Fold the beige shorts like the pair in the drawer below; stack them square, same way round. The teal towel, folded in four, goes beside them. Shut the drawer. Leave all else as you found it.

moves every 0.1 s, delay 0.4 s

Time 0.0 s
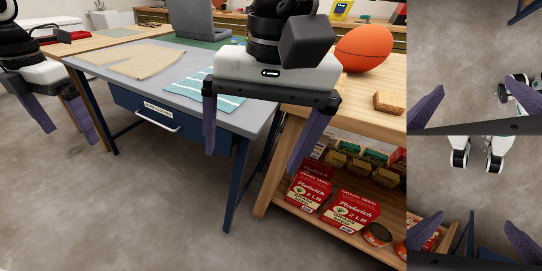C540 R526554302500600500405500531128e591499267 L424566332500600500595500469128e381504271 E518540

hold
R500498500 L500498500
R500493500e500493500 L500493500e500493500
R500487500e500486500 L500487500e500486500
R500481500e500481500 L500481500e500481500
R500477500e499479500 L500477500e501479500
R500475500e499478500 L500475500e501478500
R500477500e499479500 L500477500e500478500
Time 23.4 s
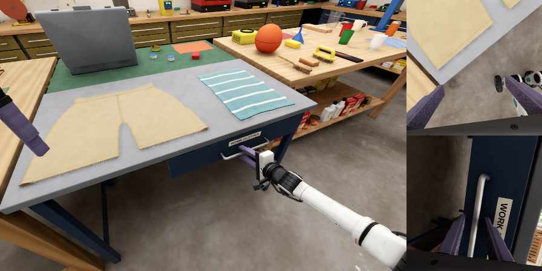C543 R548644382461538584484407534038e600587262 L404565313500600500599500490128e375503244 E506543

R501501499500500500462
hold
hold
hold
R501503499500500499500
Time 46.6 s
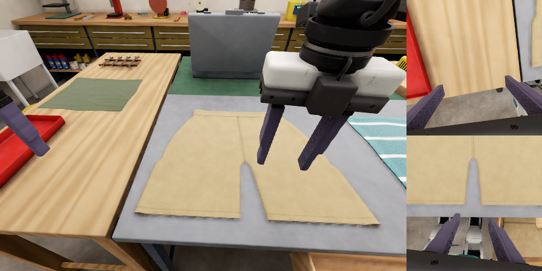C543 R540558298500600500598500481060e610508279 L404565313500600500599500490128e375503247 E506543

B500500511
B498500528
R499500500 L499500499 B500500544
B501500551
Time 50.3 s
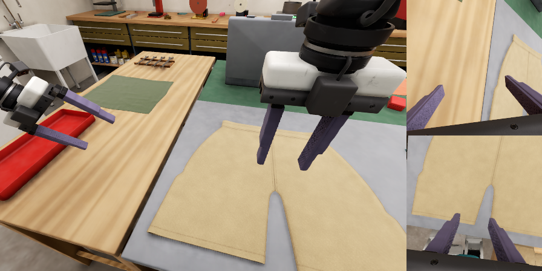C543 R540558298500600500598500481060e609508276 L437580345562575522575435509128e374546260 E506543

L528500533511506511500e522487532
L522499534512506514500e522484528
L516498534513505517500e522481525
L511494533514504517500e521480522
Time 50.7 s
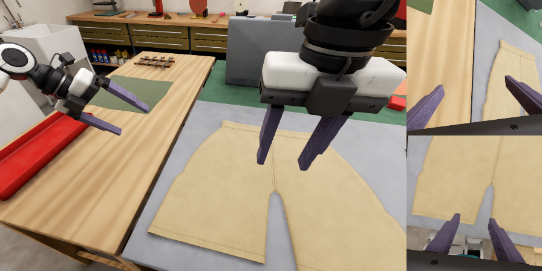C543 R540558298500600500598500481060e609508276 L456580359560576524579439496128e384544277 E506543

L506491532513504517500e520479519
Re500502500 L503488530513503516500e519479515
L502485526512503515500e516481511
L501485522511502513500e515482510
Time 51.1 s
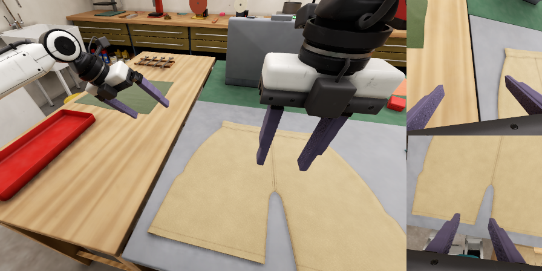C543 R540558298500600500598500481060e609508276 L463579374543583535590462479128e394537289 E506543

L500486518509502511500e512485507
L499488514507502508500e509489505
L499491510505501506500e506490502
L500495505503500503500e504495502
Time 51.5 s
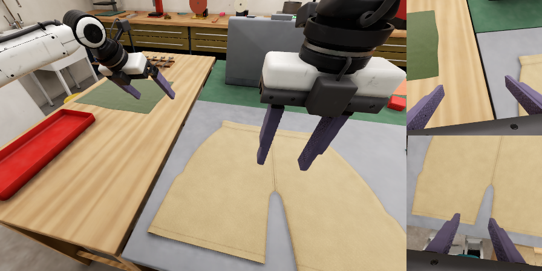C543 R540558298500600500598500481060e609508276 L465573386526584548595488470128e402528295 E506543

L500498502
hold
hold
hold
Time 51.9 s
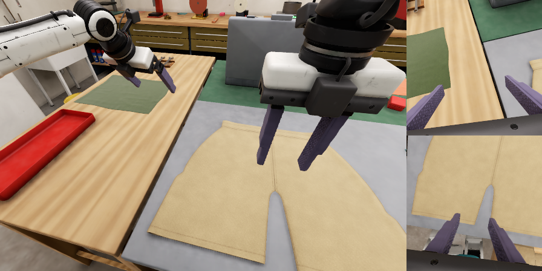C543 R540558298500600500598500481060e609508276 L464568391518582554595500468128e405524296 E506543

R485511498500500500492
R469523497500501500500
R463527496
R464527496
R465526496500501501500
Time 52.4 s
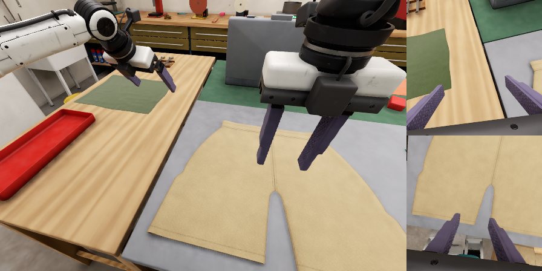C543 R539558298500600500598500481060e608509278 L464568391519582554595500468128e405524296 E506543

R464526496
R464526496
R465526496500501500500
R465526496
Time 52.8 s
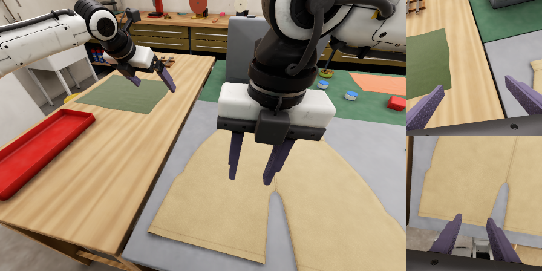C543 R524570297501600500598499480052e595511286 L464568391518582554595500468128e405524296 E506543

R464526496501501501500
R464526496
R465526496500501501500
R465526496
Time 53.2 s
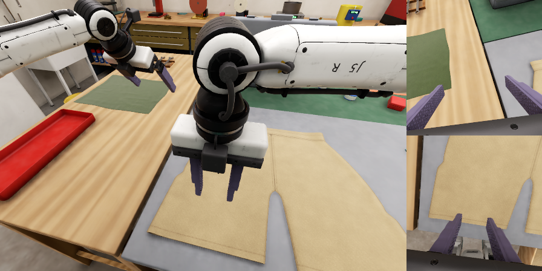C543 R508582295501600500598499479052e580516292 L464568391518582554595500468128e405524296 E506543

R465526496
R464526496500501501500
R467524496
R480514498
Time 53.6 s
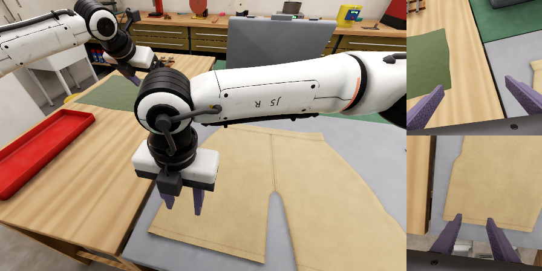C543 R492594293501600500597499477052e564521295 L464568391518582554595500468128e405524296 E506543

R494504500
hold
R500500500
R499501500
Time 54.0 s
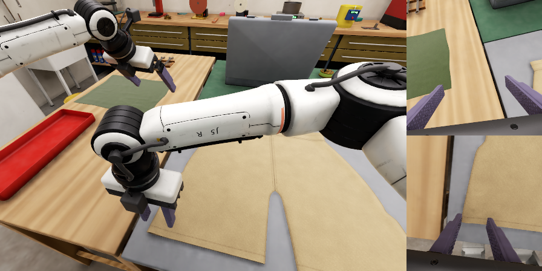C543 R477605291501600499597499477052e551527294 L464568391519582554595500468128e405524296 E506543

R499506499
R500512499
R500515499501500500500
R499515500
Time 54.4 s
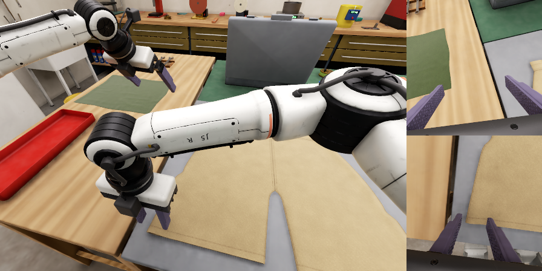C543 R476605292500600500597500476052e551527294 L464568391519582554595500468128e405524296 E506543

R499511499
R500507500
R500504501
R500504500
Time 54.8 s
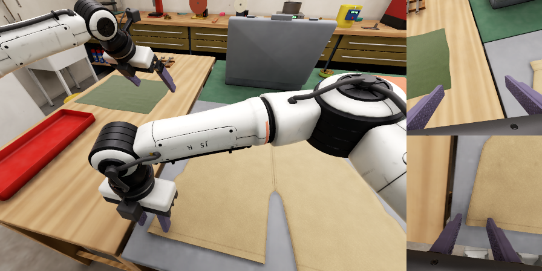C543 R476610291500600501597500476052e550530294 L464568391519582554595500468128e405524296 E506543

R500503500
hold
hold
R500502500500500500497
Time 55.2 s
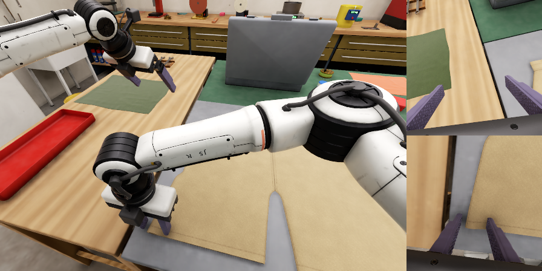C543 R476613291500600501597500476052e550531294 L464568391519582554595500468128e405524296 E506543

R500502500500500500496
hold
hold
R500502500500500501497
hold
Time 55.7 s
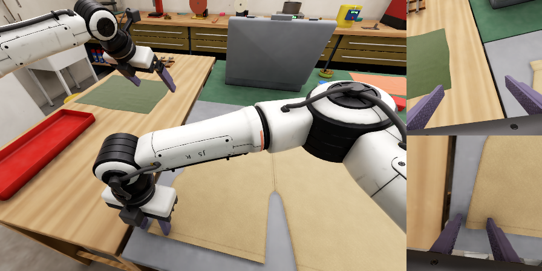C543 R476613291500600500597500476052e549531294 L464568391519582554595500468128e405524296 E506543

R500502500500500501497
hold
R499502500500500500497
hold
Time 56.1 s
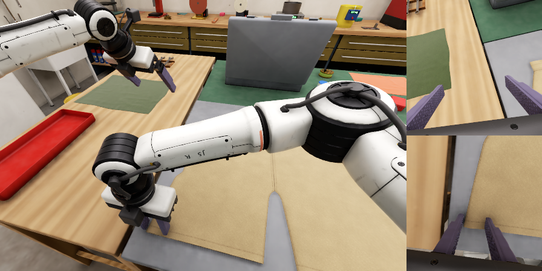C543 R476613291500600500597500476045e549531294 L464568391519582554595500468128e405524296 E506543

R500502500500500501497
R500502500
R499502500500500501497
hold
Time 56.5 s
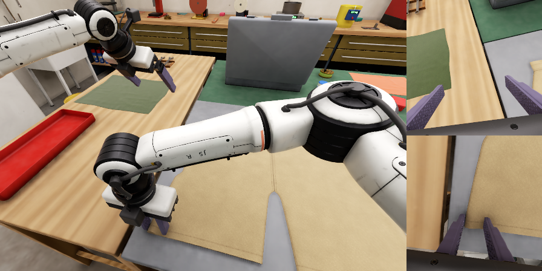C543 R476613291501600500597500476039e549531294 L464568391519582554595500468128e405524296 E506543

R499502500500500500497
hold
R500502500500500501497
hold
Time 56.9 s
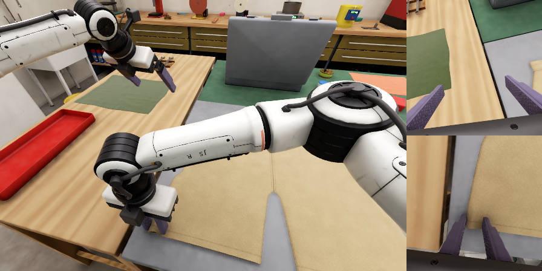C543 R476613291500600500597500476034e550531294 L464568391519582554595500468128e405524296 E506543

R500502500500500500497
hold
R499502500500500500497
hold
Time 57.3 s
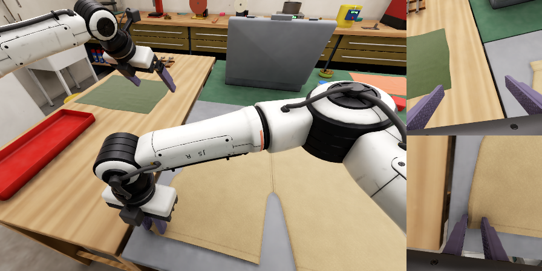C543 R476613291500600500597500477028e550531294 L464568391519582554595500468128e405524296 E506543

R499502500500500501497
hold
R500502500500500501497
hold
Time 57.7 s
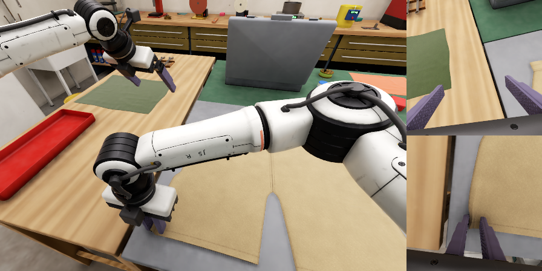C543 R476613291500600500597500476023e549531294 L464568391519582554595500468128e405524296 E506543

R500502500500500500497
hold
R499502500500500500497
hold
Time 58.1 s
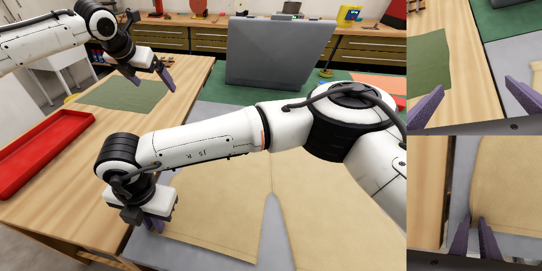C543 R476613291500600500597500476017e550531294 L464568391519582554595500468128e405524296 E506543

R500502500500500500497
hold
hold
hold
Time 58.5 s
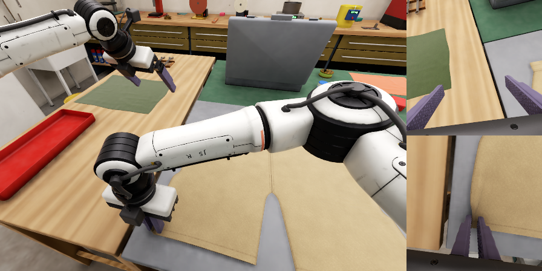C543 R476613291500600500597500476013e549531294 L464568391519582554595500468128e405524296 E506543

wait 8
R500502500500500500494
R500502500500500500494
R500502500500500501495
hold
hold
hold
hold
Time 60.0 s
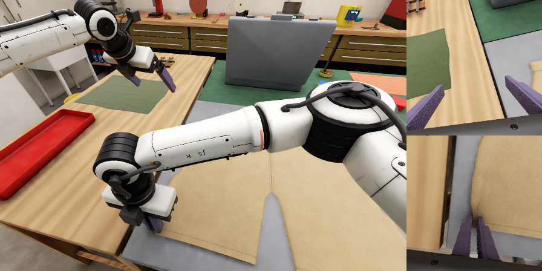C543 R476613291500600500597500477006e550531294 L464568391519582554595500468128e405524296 E506543

R500503499500500499490
hold
hold
hold
R503494499 L505503502500500500460
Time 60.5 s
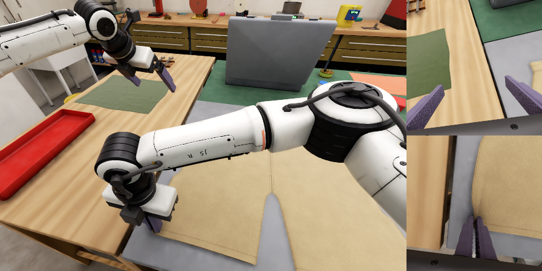C543 R476613291500600500597500477006e550531294 L464568391519582554595500468128e405524296 E506543

R505486499 L510505504501501500460
R506483499500501501500 L513506505501501500460
R506481498 L513506505501500500500
R510478499 L513506504501500500460
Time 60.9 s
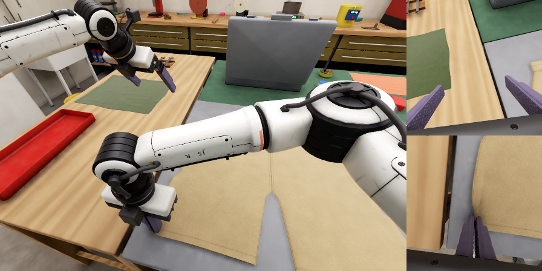C543 R476612291500600500597500477004e550530294 L465569391519582554595500468128e406524297 E506543

R515475499 L512506504501500500462
R517474498 L512506505502501499500
R517474498 L513506505
R517474498 L512505505
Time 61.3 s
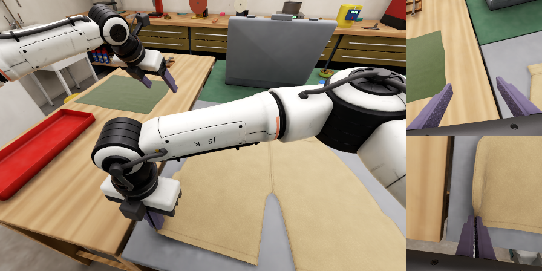C543 R480603291499600501597501476004e554526295 L471571393519581555595500467073e410525299 E506543

R518475498 L512506505501500500500
R522479497 L512506504
R527482496 L514507503501501500500
R530483496 L523511500502501499500e510502504
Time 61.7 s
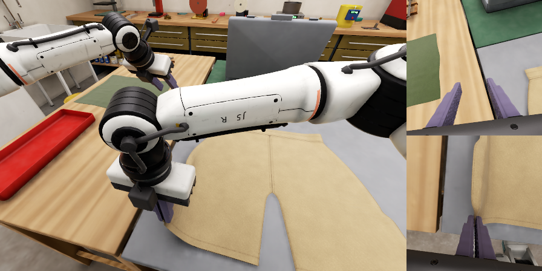C543 R487592290499600500597501476004e563519294 L476574395520580557594500467054e414527301 E506543

R530484496 L532516495
R530484496 L536518493
R528485496 L536520493501501500500
R517491498 L535519493
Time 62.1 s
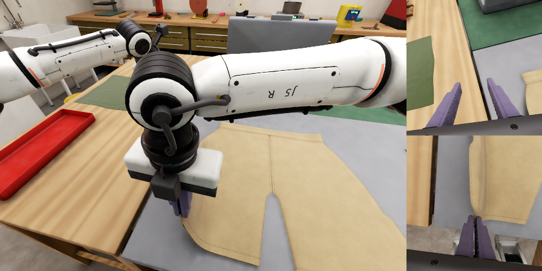C543 R499583288499600500597501476004e574515293 L484578397521579558594500466054e418528303 E506543

R505497499 L535518493
L535518494501501499500e525507506
L536519493e525506504
L536519493
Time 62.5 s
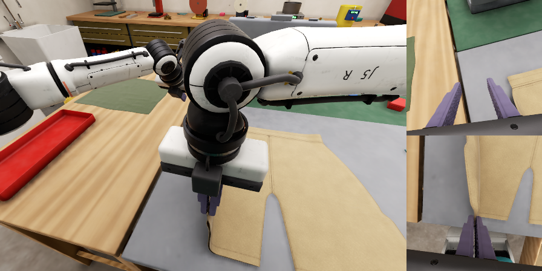C543 R510577287499600500597501476004e585513290 L500587393522578559594500465054e427532306 E506543

L536518493501501500500
L535518493
L532517493
L520510496
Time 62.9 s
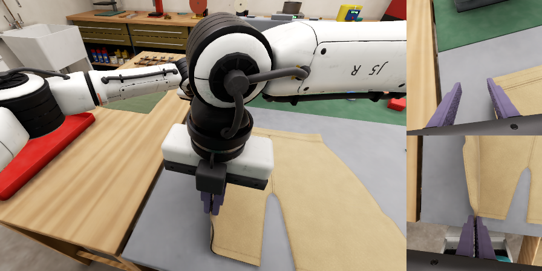C543 R510577287500600500597500476004e585512290 L516594390523577559593500464054e439535308 E506543

hold
L500500500
hold
hold
